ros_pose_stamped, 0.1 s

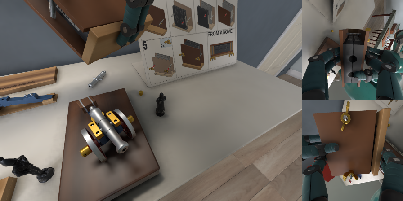R 366 152 226, 12 65 -75, -16 -73 -66, 122, tips 0 -71 146, 12 69 147, -12 68 146. L 404 191 239, -16 -71 -69, -12 -68 72, 45, tips 0 31 146, 12 -31 147, -12 -31 147. Base. Head 15 45. Camera 187 21 226, 68 18 -71, 26 -97 0
right_pose: {position: {x: 0.3662, y: 0.1522, z: 0.2265}, orientation: {x: -0.931, y: 0.096, z: -0.029, w: 0.352}}
right_gripper: {position: 0.1222}
right_thumb: {thumb_x: 0.0000, thumb_y: -0.0706, thumb_z: 0.1461}
right_index: {index_x: 0.0115, index_y: 0.0690, index_z: 0.1471}
right_middle: {middle_x: -0.0115, middle_y: 0.0684, middle_z: 0.1463}
left_pose: {position: {x: 0.4038, y: 0.1912, z: 0.2389}, orientation: {x: 0.915, y: -0.085, z: -0.049, w: 0.391}}
left_gripper: {position: 0.0455}
left_thumb: {thumb_x: 0.0000, thumb_y: 0.0314, thumb_z: 0.1459}
left_index: {index_x: 0.0115, index_y: -0.0312, index_z: 0.1467}
left_middle: {middle_x: -0.0115, middle_y: -0.0312, middle_z: 0.1467}
base: {forward: 0.0000, left: 0.0000, turn_left: 0.000}
head: {pan: 0.263, tilt: 0.787}

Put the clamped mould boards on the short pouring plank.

right_pose: {position: {x: 0.3660, y: 0.1516, z: 0.2282}, orientation: {x: -0.930, y: 0.095, z: -0.031, w: 0.353}}
right_gripper: {position: 0.1072}
right_thumb: {thumb_x: 0.0000, thumb_y: -0.0275, thumb_z: 0.1491}
right_index: {index_x: 0.0115, index_y: 0.0389, index_z: 0.1521}
right_middle: {middle_x: -0.0115, middle_y: 0.0274, middle_z: 0.1493}
left_pose: {position: {x: 0.4036, y: 0.1912, z: 0.2393}, orientation: {x: 0.915, y: -0.085, z: -0.048, w: 0.391}}
left_gripper: {position: 0.0269}
left_thumb: {thumb_x: 0.0000, thumb_y: 0.0017, thumb_z: 0.1345}
left_index: {index_x: 0.0115, index_y: -0.0083, index_z: 0.1398}
left_middle: {middle_x: -0.0115, middle_y: -0.0083, middle_z: 0.1399}
head: {pan: 0.265, tilt: 0.785}
